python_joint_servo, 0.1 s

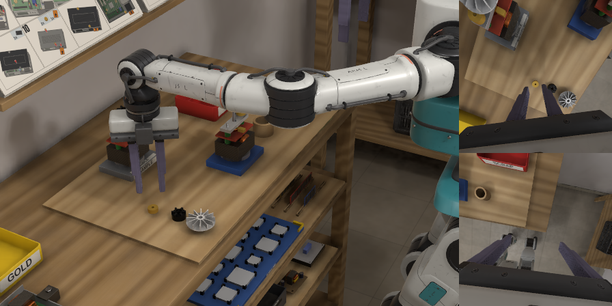R joints 107 43 -83 119 -70 100 -101, 355 -153 205, 0 0 -100, 0 -100 0, 128. L joints 93 54 -95 58 93 -89 -55, 548 481 77, 0 0 -100, -85 -53 0, 34. Torso joints 360. Base. Camera -198 1517 955, 40 -74 -54, -89 -46 -3
right.servo_j([1.863, 0.753, -1.448, 2.083, -1.223, 1.740, -1.766])
right.gripper.move(0.128)
left.servo_j([1.618, 0.946, -1.657, 1.013, 1.620, -1.546, -0.952])
left.gripper.move(0.034)
torso.move(0.360)
base.move(0.000, 0.000, 0.000)

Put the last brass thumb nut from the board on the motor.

left.servo_j([1.567, 0.943, -1.654, 1.010, 1.616, -1.499, -0.828])
